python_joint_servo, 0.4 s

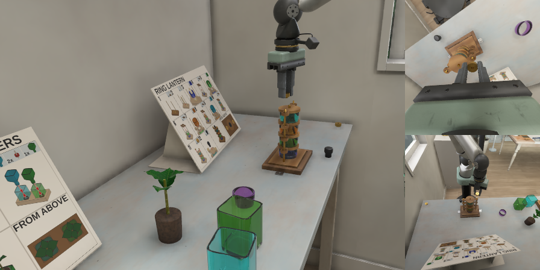R joints 53 27 76 112 -29 64 -122, 465 55 240, 0 0 -100, 40 92 0, 23. Torso joints 468. Base. Camera 211 1046 489, 45 -83 -34, -89 -46 -6
arm.servo_j([0.927, 0.466, 1.318, 1.962, -0.505, 1.109, -2.130])
arm.gripper.move(0.023)
torso.move(0.468)
base.move(0.000, 0.000, 0.000)

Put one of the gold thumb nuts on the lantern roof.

arm.servo_j([0.914, 0.479, 1.306, 1.970, -0.520, 1.098, -2.135])
arm.gripper.move(0.017)
